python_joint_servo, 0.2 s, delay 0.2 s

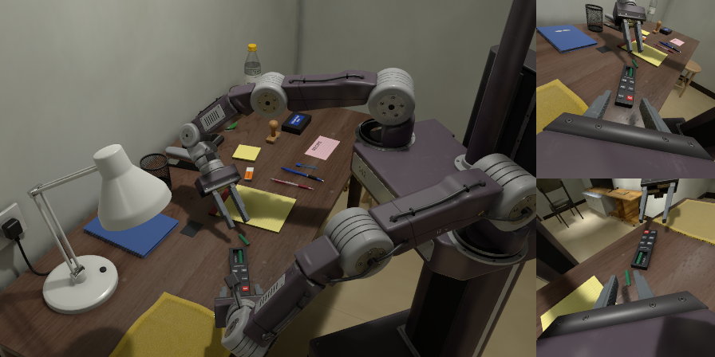R joints 31 89 43 34 92 31, 432 -242 49, -21 77 -60, 97 26 0, 34. L joints 2 88 49 57 75 42, 493 -14 49, -20 -82 -54, -97 23 0, 62. Torso joints 672. Camera 679 677 918, -27 -75 -61, -94 33 1
right.servo_j([0.543, 1.551, 0.756, 0.589, 1.597, 0.539])
right.gripper.move(0.034)
left.servo_j([0.026, 1.539, 0.857, 0.996, 1.316, 0.739])
left.gripper.move(0.062)
torso.move(0.672)

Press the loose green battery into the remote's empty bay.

right.servo_j([0.539, 1.574, 0.710, 0.588, 1.617, 0.549])
left.servo_j([0.027, 1.540, 0.854, 0.995, 1.318, 0.741])
